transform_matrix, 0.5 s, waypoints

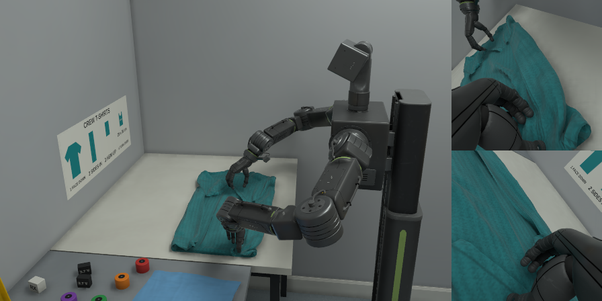R 483 -134 41, 4 2 -100, 85 52 4, 36, tips 13 15 104, 18 64 106, 4 63 105, -11 64 102, -23 66 92. L 386 261 20, 0 -4 -100, -15 99 -4, 30, tips 12 -18 104, 18 -61 105, 4 -61 105, -10 -61 103, -23 -63 92. Base. Camera 105 1427 775, 25 -91 -34, -97 -25 -3
right matrix: -0.523 0.852 0.036 0.483 0.853 0.522 0.020 -0.134 -0.002 0.041 -0.999 0.041; gripper: 0.036; thumb: 0.013 0.015 0.104; index: 0.018 0.064 0.106; middle: 0.004 0.063 0.105; ring: -0.011 0.064 0.102; little: -0.023 0.066 0.092
left matrix: -0.988 -0.153 0.005 0.386 -0.153 0.988 -0.038 0.261 0.001 -0.038 -0.999 0.020; gripper: 0.030; thumb: 0.012 -0.018 0.104; index: 0.018 -0.061 0.105; middle: 0.004 -0.061 0.105; ring: -0.010 -0.061 0.103; little: -0.023 -0.063 0.092
base: 0.000 0.000 0.000

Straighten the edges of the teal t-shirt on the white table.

right matrix: -0.523 0.852 -0.018 0.489 0.852 0.523 -0.008 -0.132 0.002 -0.019 -1.000 0.017; thumb: 0.013 0.015 0.105; middle: 0.004 0.064 0.105
left matrix: -0.988 -0.153 0.005 0.386 -0.153 0.987 -0.039 0.261 0.001 -0.039 -0.999 0.019; gripper: 0.031; thumb: 0.013 -0.018 0.105; middle: 0.003 -0.061 0.105; ring: -0.010 -0.061 0.102
